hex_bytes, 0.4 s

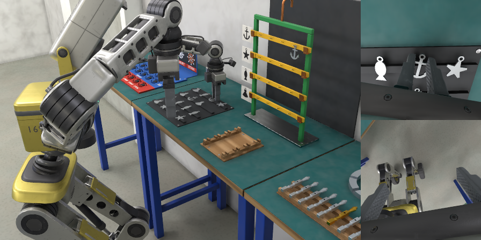R -45 411 889, 0 100 0, 4 0 -100, 110. L 113 726 1593, 0 100 -1, 29 -1 -96, 19. Base. Camera 1530, -2 46 89, 100 5 0

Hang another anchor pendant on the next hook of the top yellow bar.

8008008008008008000007DB8396CE80E82C7FFE1E800800800
